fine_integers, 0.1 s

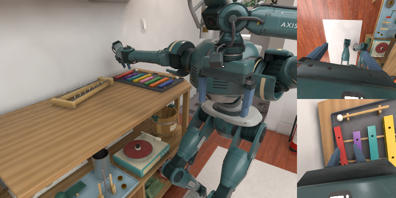R -42 -846 87, -45 -20 -87, -28 96 -8, 41. L 364 202 250, 0 0 -100, 0 -100 0, 110. Base. Camera 802 433 476, -58 -71 -41, -76 65 -4
-4236,-84576,8717,3457,-26159,2009,4135,36436,20246,24978,31406,9,-11,11000,0,0,0

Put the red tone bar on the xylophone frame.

-2829,-87019,7256,3511,-26092,2258,4135,36421,20239,24992,31413,9,-5,11000,11,3,0
